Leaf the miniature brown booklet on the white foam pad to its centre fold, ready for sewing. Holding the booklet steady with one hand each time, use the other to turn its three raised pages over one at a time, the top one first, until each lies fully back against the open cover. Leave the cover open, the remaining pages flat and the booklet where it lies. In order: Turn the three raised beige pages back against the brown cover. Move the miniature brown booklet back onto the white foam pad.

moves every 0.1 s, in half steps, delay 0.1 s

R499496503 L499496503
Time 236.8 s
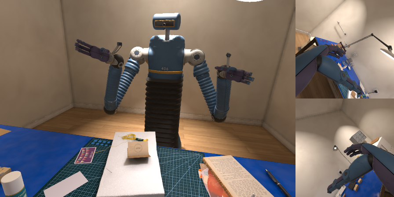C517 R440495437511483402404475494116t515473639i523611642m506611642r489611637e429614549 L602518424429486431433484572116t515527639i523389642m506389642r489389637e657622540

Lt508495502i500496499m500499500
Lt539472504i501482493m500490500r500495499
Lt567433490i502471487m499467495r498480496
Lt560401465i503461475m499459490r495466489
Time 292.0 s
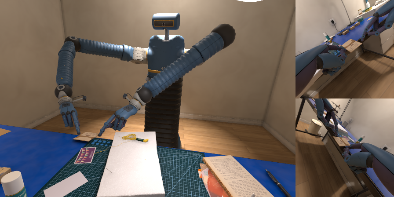C517 R418594415526592471539463416000t535590607i529618642m505531567r491529561e367488547 L467590407461591489542528586000t534410607i529382642m505469567r491471561e597477450

R484502556482508498500 L522460512e538508496
R490494550483508497500 L520462508e529496500
R495496547486506497500 L520470508e516492502
R496496541489504498500 L516474506
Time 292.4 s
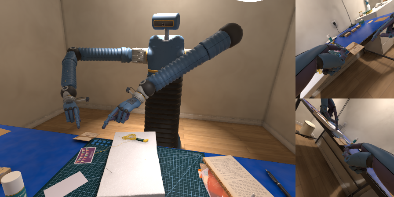C517 R415595425525587458533451419000t535590607i529618642m505531567r491529561e358506568 L471582409461591489542528586000t534410607i529382642m505469567r491471561e606476450

R498492530490502499500 L512480507
R498496516
L503496501
hold
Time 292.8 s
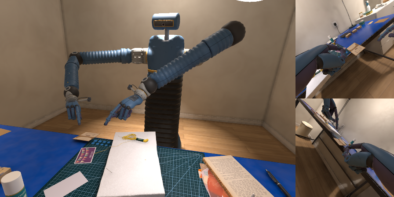C517 R414594430525585453532447421000t535590607i529618642m505531567r491529561e356515579 L473580410461591489542528586000t534410607i529382642m505469567r491471561e609474451

hold
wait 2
R501496502t500496505i500499500m500499502 L502496503
Rt499475524i498497501m500497518r500500501
Rt491430538i496495500m500520555r500501503
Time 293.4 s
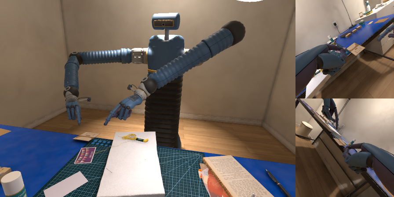C517 R414594430525585453532447421000t535587611i529617642m505530569r491529561e356515579 L473580410461591489542528586000t534410607i529382642m505469567r491471561e609474451

Rt485409528i495494500m501560567r500501505
Rt484421508m501571548r500502507
Rt489451494m501550516
Rt495476493m500528502r500502504
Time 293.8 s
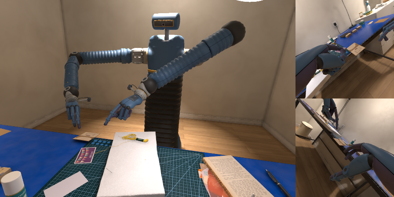C517 R414594430525585453532447421098t519489644i524611642m506592642r491530568e356515579 L473580410461591489542528586000t534410607i529382642m505469567r491471561e609474451

Rm500514500
L503496501
R504496502t499505502i500498500m500496500
R508496502497502499500t499510502i500494500m500491500
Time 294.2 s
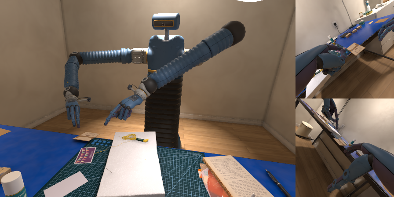C517 R414594430525585453532447421116t516474639i524611642m506611642r491532571e356515579 L473580410461591489542528586000t534410607i529382642m505469567r491471561e609474451

R507496503494504499500t500510502i500491500m500489500
R504496502492504498500t500509502i500490500m500489500
R506494501490504499500t500506502i500490500m500489500 L501496502
R505496504493504500500t500510500i500490500m500489500
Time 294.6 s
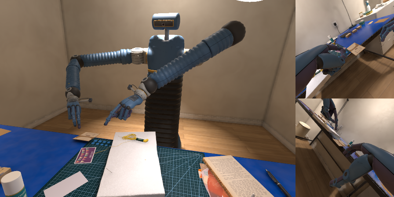C517 R415594430525582449530443423097t515486642i524599642m506596642r491532571e356522582 L473580410461591489542528586000t534410607i529382642m505469567r491471561e609474451

R505496504493504500500t500507499i500490500m500490500
R508494502490504499500t500505499i500490500m500490500
R508496502492504498500t500504500i500490500m500490500
R508496502492504498500t500508499i500489500m500489500
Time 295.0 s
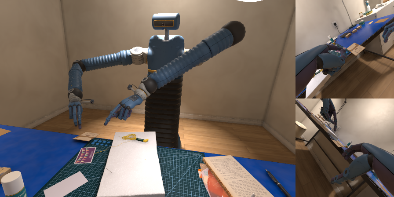C517 R416594430523579444527439425078t515492645i524586642m506582642r491532571e357532587 L473580410461591489542528586000t534410607i529382642m505469567r491471561e609474451

R510494501490504499500t500509500i500489500m500495500
R508496504490504499500t500507501i500495500m500496500e517566518
R507494503492504498500t500508501i500496500e517562515
R509496503492504498500t500505500i500499500m500499500
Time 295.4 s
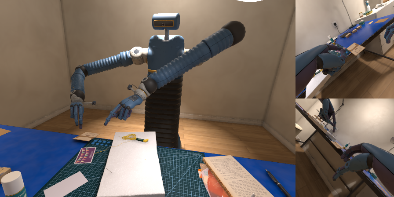C517 R417594430522575438524434429057t515503644i524575642m506574642r491532571e359544591 L473580410461591489542528586000t534410607i529382642m505469567r491471561e609474451

R509496503490504499500t500502500i500496499m500497499r500500498
R516496502488504501500i500499500m500499500r500500499
R523494502484506498500t500503500
R526494502482508498500i500499500m500499500
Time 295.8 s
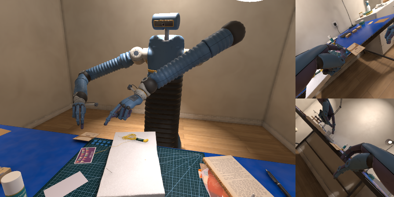C517 R419593430521570432522429433051t515506644i524572642m506572642r491532570e364556595 L473580410461591489542528586000t534410607i529382642m505469567r491471561e609474451

R527494504482510498500t500501500i499500500m500501500r500500501
R538490499477512498500t499500500i499500500
R548490497474512498500t500501500i500501500
R552492492472514497500t500501500
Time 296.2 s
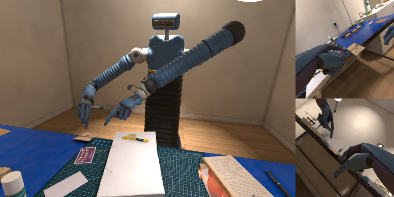C517 R426592429517559421516419443049t515509644i523572642m506573642r491532571e377581601 L473580410461591489542528586000t534410607i529382642m505469567r491471561e609474451

R552490484472514497500
R553490479472514497500
R549490472472514497500
R544494466472514497500
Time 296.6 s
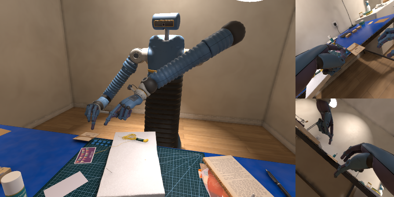C517 R436589425510541409509409460048t515510644i523573642m506573642r491532571e406611600 L473580410461591489542528586000t534410607i529382642m505469567r491471561e609474451

R537494458469514497500
R529494454466514496500
R521496452466516496500e670552430
R517498453467516498500e656532425
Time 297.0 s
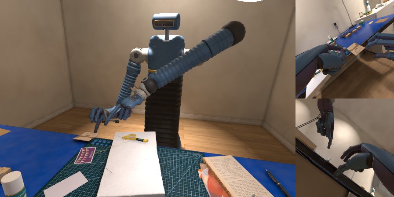C517 R443588415501519402503402481048t515510644i524573642m506573642r491532571e442630590 L473580410461591489542528586000t534410607i529382642m505469567r491471561e609474451

R512500456472514497500e631516427
R508498461479510497500e590504437
R504498466489506498500
R502496470
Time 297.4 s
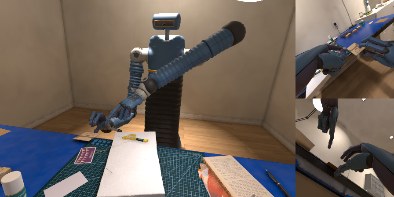C517 R444587406492501400500400499048t515510644i524573642m506573642r491532571e469635576 L473580410461591489542528586000t534410607i529382642m505469567r491471561e609474451

R501496476
R499496481500502500500
R499496488
R500496493500500500500
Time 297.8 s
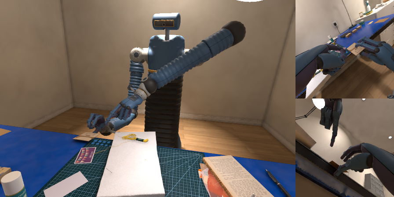C517 R444587400491500400500400500048t515510644i524573642m506573642r491532571e472634570 L473580410461591489542528586000t534410607i529382642m505469567r491471561e609474451

hold
hold
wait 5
Rt500503500i500497500m500497500
Rt500505500i500495500m500495500
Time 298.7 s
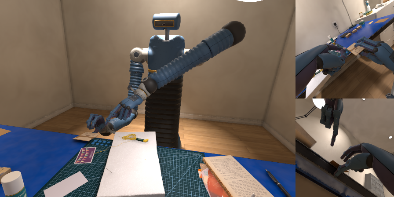C517 R444587400491500400500400500048t515510644i524573642m506573642r491532571e471634569 L473580410461591489542528586000t534410607i529382642m505469567r491471561e609474451

Rt500505500m500495500
Rt500505500i500496500m500495500
Rt500505500i500496500m500495500
Rt500505500i500496500m500495500
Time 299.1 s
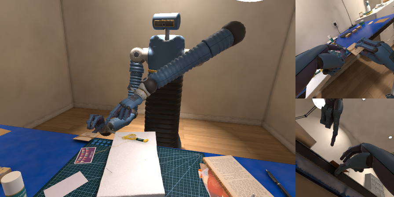C517 R444587400491500400500400500035t515517644i523567642m506567642r491532571e471634569 L473580410461591489542528586000t534410607i529382642m505469567r491471561e609474451

Rt500505500i500496500m500495500
Rt499505500i500496500m501495500
Rt499505500i500496500m501495500
Rt500505500i500496500m500495500
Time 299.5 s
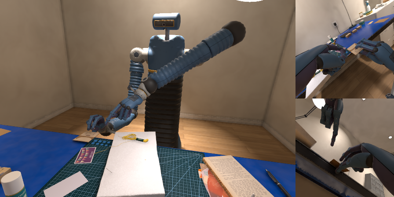C517 R444587400491500400500400500023t515523644i524562642m506560642r491532571e471634569 L473580410461591489542528586000t534410607i529382642m505469567r491471561e609474451

Rt500504500i500495500m500495500
Rt500504500i500495500m500495500
Rt500504499i500495500m500495500
Ri500495500m500494500
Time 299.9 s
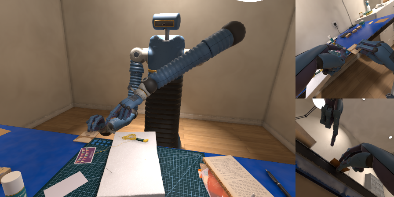C517 R444587400491500400500400500011t515529644i524556642m507554642r491532571e471634569 L473580410461591489542528586000t534410607i529382642m505469567r491471561e609474451

Rt500504499i500495500m500494500
Rt500499500i500495500m500499499
Rt500501500i500499500m500497499
Rt500505500i499499499m499496498r500500499
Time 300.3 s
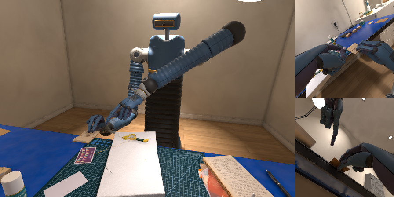C517 R444587400491500400500400500003t515532644i524551643m507550643r491532571e471634569 L473580410461591489542528586000t534410607i529382642m505469567r491471561e609474451

Rt500509500i499498499m499495498r500500496
Ri499498499
Ri500497498m500494497r500500496
Rt501505499r500501496
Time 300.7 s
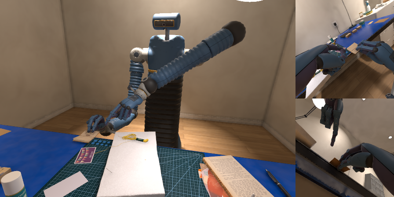C517 R444587400491500400500400500001t515535644i523551642m506550643r491532567e471634569 L473580410461591489542528586000t534410607i529382642m505469567r491471561e609474451

hold
Ri499497499r500501497
Rr500501497
R501496502 L504492502
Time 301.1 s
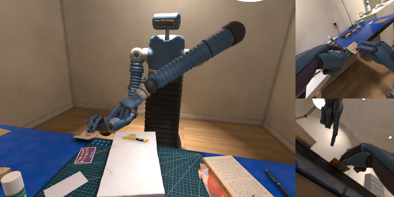C517 R444587400491500400500400500001t515534644i524551642m507550643r491533563e471634569 L473580410461591489542528586000t534410607i529382642m505469567r491471561e609474451

R501490502r500501498 L508486502500498500500
R501482502 L520474501
R504470502503498501500 L535462498e526470509
R507458500506496501500 L552452494499498498500e538462513
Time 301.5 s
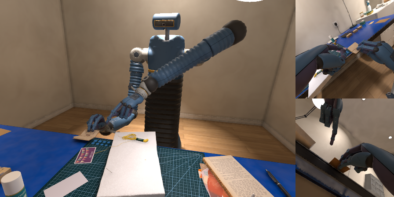C517 R444586400491500400500400500000t515535644i523550642m507549643r491534560e471633568 L475577410461591489541528587000t534410607i529382642m505469567r491471561e611472451

R512444497507494500500 L565448490499496498500e552462516
R521440488512490499500m500497499 L577452485e564470517
R534436479516488499500 L581458477497498499500e584494514
R548436471517486501500 L584468471497496499500e585506513
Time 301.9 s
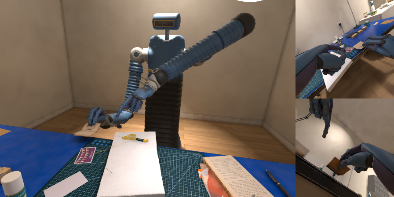C517 R447576398496506400500400494000t515535644i523550642m507548642r491534560e462632567 L488567408462592488540528587000t534410607i529382642m505469567r491471561e623463455

R560442460517486501500 L586476467e575504515
R570450453517486501500 L585480462499496498500e581520513
R577462449517486501500 L585488458499496498500
R577472446517486501500 L580498451499496498500
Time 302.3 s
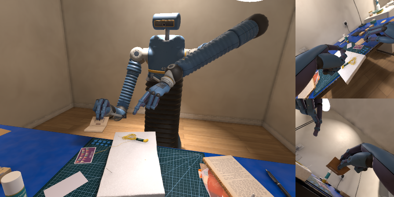C517 R459565390506519402501402481000t515535644i523550642m507548643r491534560e448625558 L506562400463592485538530588000t534410607i529382642m505469567r491471561e641465459

R577482446519486499500 L573504447e549528508
R575490447517486501500 L565510442499496498500e543542503
R574498448516488499500 L558518440e532538501
R568502455513488498500 L547520440497498499500e509526496
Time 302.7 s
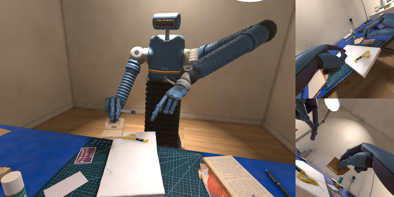C517 R477563378515532406504405469000t515535644i523550642m507548643r491534560e441617544 L522564389464592484536530589000t534410607i529382642m505469567r491471561e654471461

R560508460512490499500 L531520446497498499500
R549510465508494502500 L517518453
R543512471506496501500 L509518463500496500500
R533514478 L504514473
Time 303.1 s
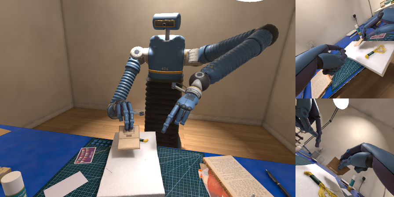C517 R491565369521540411506408461000t515535644i523550642m507548643r491534560e441611533 L530569376464592483535530589000t534410607i529382642m505469567r491471561e655475460

R527512482 L501506483
R517510489 L500502493497500499500
R511506495
R504504499
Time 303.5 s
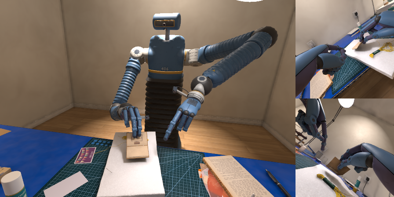C517 R497569364521541411507409460000t515535644i523550642m507548643r491534560e447611529 L531572372465592482533531589000t534410607i529382642m505469567r491471561e654477459

hold
R498496501 L498496501
hold
hold
hold
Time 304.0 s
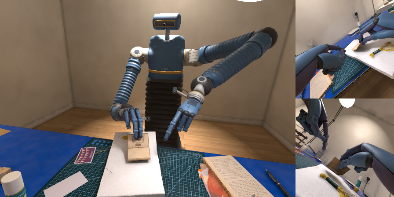C517 R498570364521541411507409460000t515535644i523550642m507548643r491534560e448611529 L531572371465592482533531589000t534410607i529382642m505469567r491471561e654478459

hold
R498496504 L495496503
hold
R497496502
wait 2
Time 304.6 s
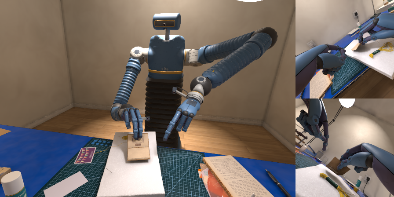C517 R497570364521541411507409460000t515535644i523550642m507548643r491534560e448611529 L531572372465592482533531589000t534410607i529382642m505469567r491471561e654478459

L493496493499504498500
L486500483499510498500
L476506471498518497500
L469512461497524495500e429486480
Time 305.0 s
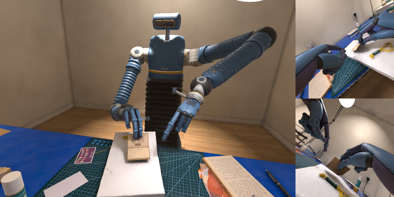C517 R497569364521541411507409460000t515535644i523550642m507548643r491534560e448611529 L529572370465592482537531588000t534410607i529382642m505469567r491471561e652477458

L462514461495526496500e421490478
Rt499505500i500499500m499498499 L461516466495526496500
L467520476495522496500
L474522486498518497500
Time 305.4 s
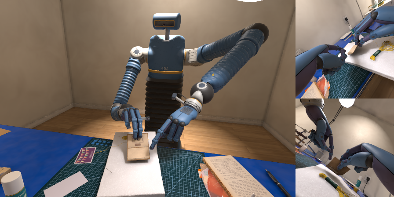C517 R497569364521541411507409460000t515535644i523550642m506548643r491534560e448610529 L522576361465593487553532578000t534410607i529382642m505469567r491471561e637474454

Rt500506500i499496499m500496499 L487518494499514498500
L494510499497508499500
R499496503 L501508502
L501508504
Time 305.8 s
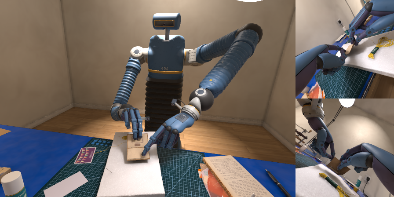C517 R497570364521541411507409460000t514535644i523550642m506548643r491534560e448611529 L518581359465593489562532572000t534410607i529382642m505469567r491471561e630476452

L501506504500500500500
L499504503
hold
L499496503
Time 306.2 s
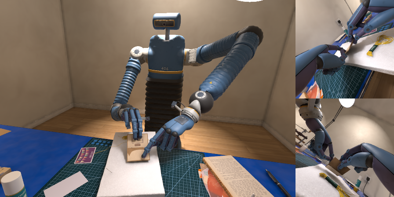C517 R497570364521541411507409460000t514535644i523549642m506548643r491534560e448611529 L519583359465593489562532572000t534410607i529382642m505469567r491471561e631478452

L501490502
L503482501
R498496497500496500500 L511476502
R499498491499494503500 L522472507
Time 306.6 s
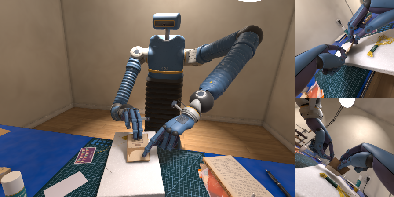C517 R497570364521541411507409460000t514535644i523549642m506548643r491534560e448611529 L519581359465593489562532572000t534410607i529382642m505469567r491471561e631477452

R497500488499494503500 L537474512
R501502490499494503500 L545480518
R500502493 L539488519
R501504497 L528492513
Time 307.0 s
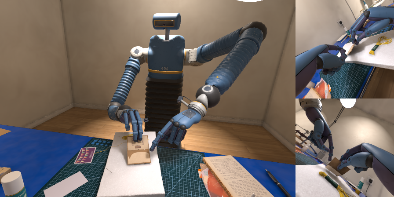C517 R497570361525541412510409460000t514535644i523549642m506548643r491534560e443607527 L526577361465593489562532572000t534410607i529382642m505469567r491471561e638473455

L513496508
hold
R497496502
hold
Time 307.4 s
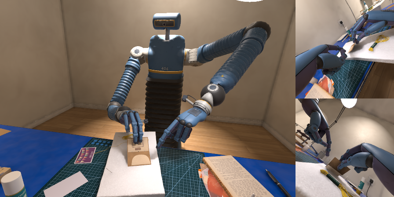C517 R498571361525541412511409460000t514535644i523549642m506548643r491534560e442606526 L530576363465593489562532572000t534410607i529382642m505469567r491471561e642472456

Rt501505499i500498499m500498499
R501494502t500502500i500499500m500499500
Rt500500501i500501500m500501500
Rt500499501
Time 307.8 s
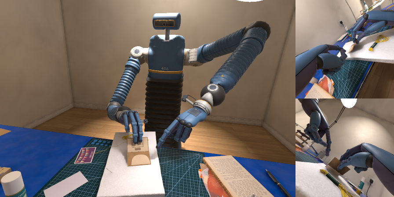C517 R497571361525541412511409460000t514534644i524549642m506548643r491534560e442606526 L530576363465593489562532572000t534410607i529382642m505469567r491471561e641472456

Rt500499500i500501500m500501500 L499496503
Rt500499500i500501500m500501500
Rt500497500i500503500m500503500
Rt500493500i500506500m500508499r500499503
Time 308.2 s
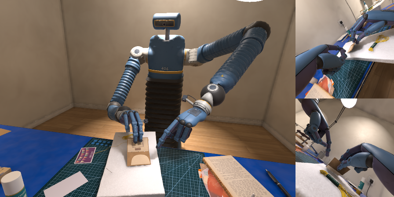C517 R498571361525541412511409460002t514533645i524551642m506549644r491534560e442606526 L530576363465593489562532572000t534410607i529382642m505469567r491471561e641472456

Rr500498506
Rt500497500r500499507
R499498503r500499506
R498500504t501500500r500499504
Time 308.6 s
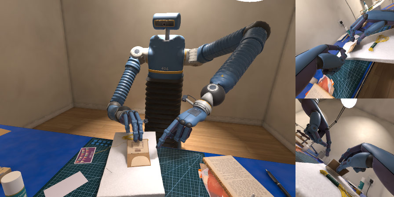C517 R497571361525541412511409460015t514527645i524557642m506557643r491532566e442606526 L530576363465593489562532572000t534410607i529382642m505469567r491471561e641472456

R499502506
R498504508r500500501
R498506511
R496506512r500500501
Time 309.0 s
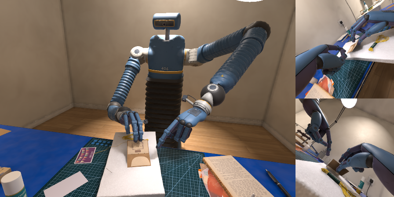C517 R497572361525541412511409460016t515526645i524557642m506557643r491532570e442607527 L530576363465593489562532572000t534410607i529382642m505469567r491471561e642472456

R497504514
R497502514
R497502514
R497500514
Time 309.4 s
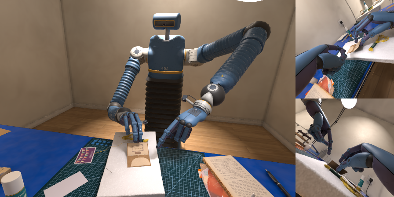C517 R497574364525541412511409460016t515526645i524557642m506557643r491532571e442609530 L530576363465593489562532572000t534410607i529382642m505469567r491471561e642472456

R497500514
R498498516
R497496517
R496494515t500499500
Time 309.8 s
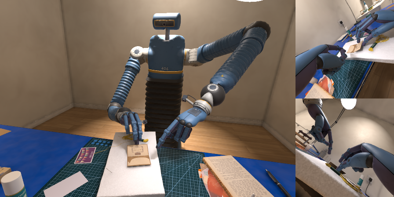C517 R497575367525541412511409460015t515527645i524557642m506557643r491532571e442610532 L530576363465593489562532572000t534410607i529382642m505469567r491471561e641472456

R496494515
R497494514
R497494514
hold
